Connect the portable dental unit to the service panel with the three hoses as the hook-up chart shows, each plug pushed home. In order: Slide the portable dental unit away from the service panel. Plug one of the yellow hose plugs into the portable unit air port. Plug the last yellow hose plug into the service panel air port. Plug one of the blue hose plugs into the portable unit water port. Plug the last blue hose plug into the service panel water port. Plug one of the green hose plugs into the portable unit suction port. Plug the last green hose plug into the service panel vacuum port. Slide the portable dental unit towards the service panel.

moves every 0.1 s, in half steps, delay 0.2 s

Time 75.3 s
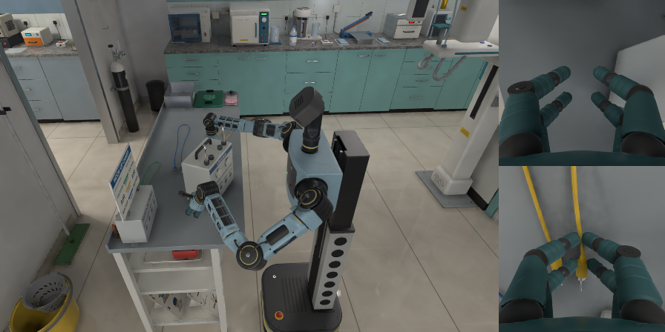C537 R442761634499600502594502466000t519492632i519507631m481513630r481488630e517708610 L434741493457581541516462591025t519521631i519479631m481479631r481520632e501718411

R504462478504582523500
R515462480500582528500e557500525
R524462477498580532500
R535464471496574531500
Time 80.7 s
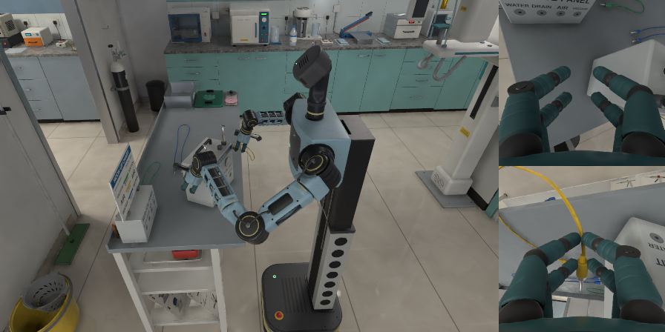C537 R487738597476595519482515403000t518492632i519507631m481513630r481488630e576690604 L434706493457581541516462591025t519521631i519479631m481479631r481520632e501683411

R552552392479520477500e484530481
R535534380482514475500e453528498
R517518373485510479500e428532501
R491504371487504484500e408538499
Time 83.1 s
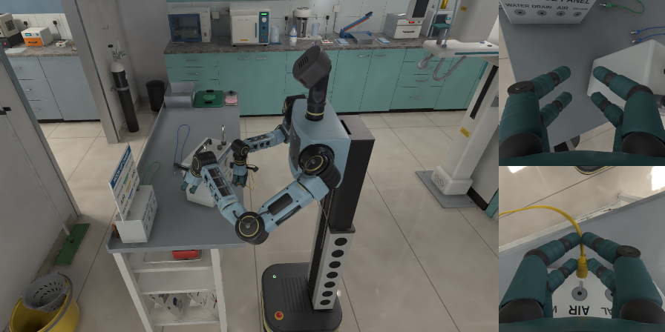C537 R485755550498600501470500405000t518492632i519507631m481513630r481488630e548706594 L434706493457581541516462591025t519521631i519479631m481479631r481520632e501683411

R490498504
hold
hold
hold
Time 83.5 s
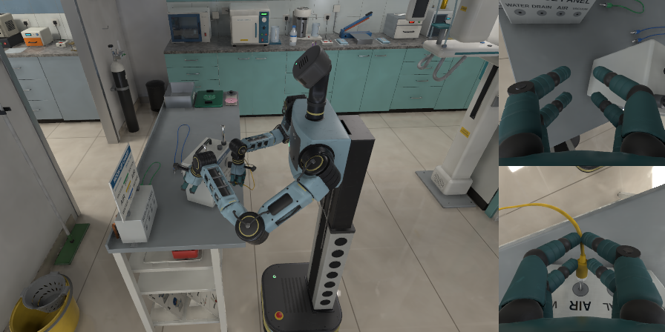C537 R483754551498600501470500405000t518492632i519507631m481513630r481488630e547706594 L434706493457581541516462591025t519521631i519479631m481479631r481520632e501683411

hold
hold
R501500498
R500500500
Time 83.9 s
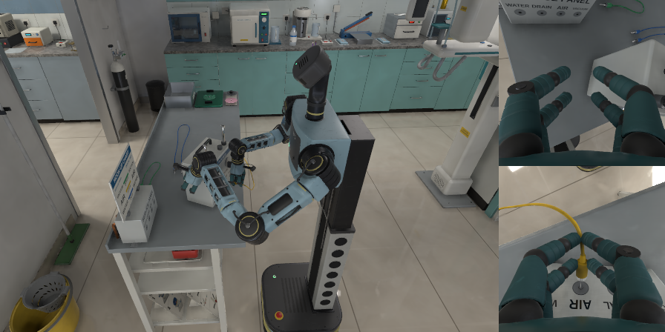C537 R482754551498600501470500405000t518492632i519507631m481513630r481488630e547706594 L434706493457581541516462591025t519521631i519479631m481479631r481520632e501683411

hold
hold
R497500503
R490500504
R484500507
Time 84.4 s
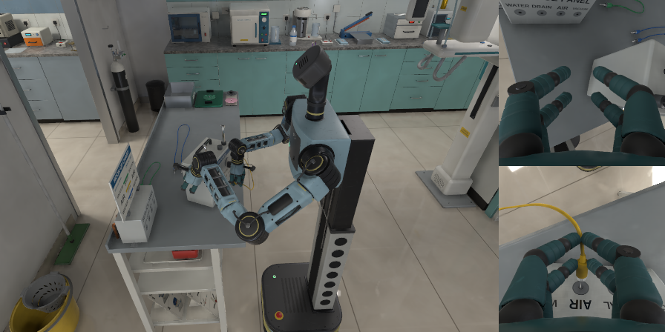C537 R482755552498600501470500405000t518492632i519507631m481513630r481488630e546706594 L434706493457581541516462591025t519521631i519479631m481479631r481520632e501683411

R477500510
R470500511
R466500514
R465500516
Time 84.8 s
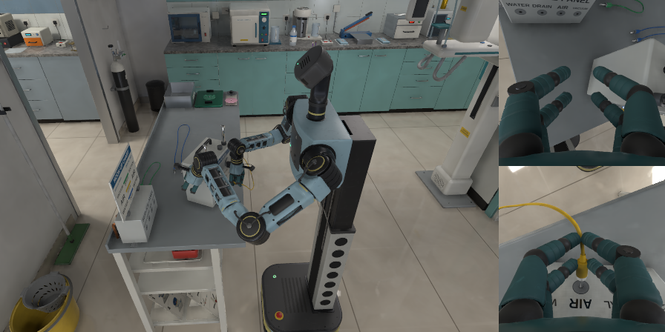C537 R481755552498600501470500405000t518492632i519507631m481513630r481488630e545706594 L435705493457580541516462591025t519521631i519479631m481479631r481520632e501683411

R464502516
R465502516
R465504516
hold
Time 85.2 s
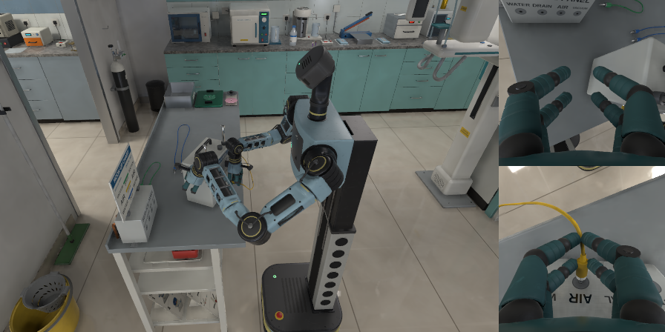C537 R479754553499600501470500404000t518492632i519507631m481513630r481488630e543706593 L436705492457580541516462591025t519521631i519479631m481479631r481520632e501683411

hold
hold
hold
R491504507
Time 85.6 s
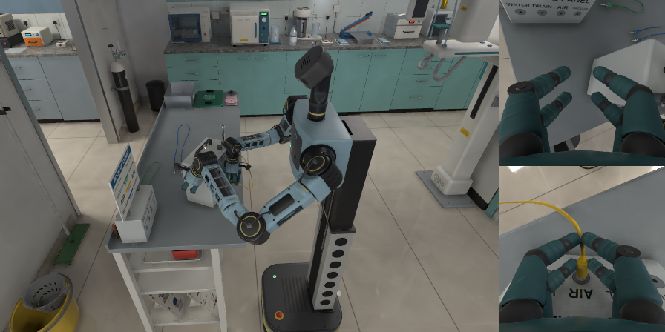C537 R477754553499600501470500405000t518492632i519507631m481513630r481488630e542706593 L435705493457580541516462591025t519521631i519479631m481479631r481520632e501683411

R497504503t500531478i500458463r500540469
Rt500523486i500468476m500467480r500531480
R497504503t500504495i500492493m500488494r500511494
Rt500490499i500511499m500505500r500494500
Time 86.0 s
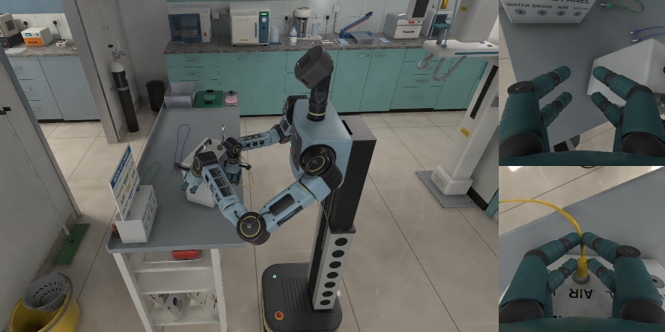C537 R477754553498600501470500405000t518491631i519507631m481513630r481488630e542706594 L435706493457581541516462591025t519521631i519479631m481479631r481520632e501683411

Rt500488500i500514500m500507501r500492501
Rt501487501i500516501m500508501r500491501
Rt500494501i500508501r500494501
Rt500499500m500502500r500498500
